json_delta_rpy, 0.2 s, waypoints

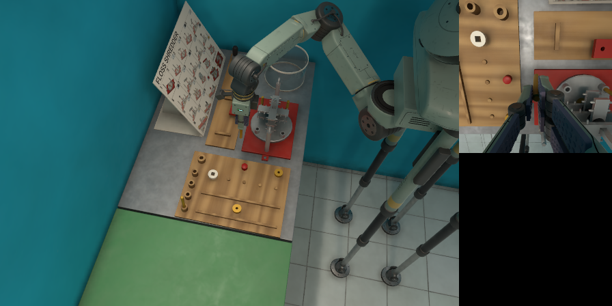R 661 62 966, 1 0 -100, 0 -100 0, 6. Base. Camera 534 832 2009, 11 -52 -84, -98 -21 0

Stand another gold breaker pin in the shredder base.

{"arm": {"position": {"x": -29.2, "y": -48.8, "z": 3.0}, "rotation": {"roll": -0.2, "pitch": 0.5, "yaw": 0.0}, "grip": 0.00}, "base": {"forward": 0.1, "left": -0.1, "turn_left": 0.0}}
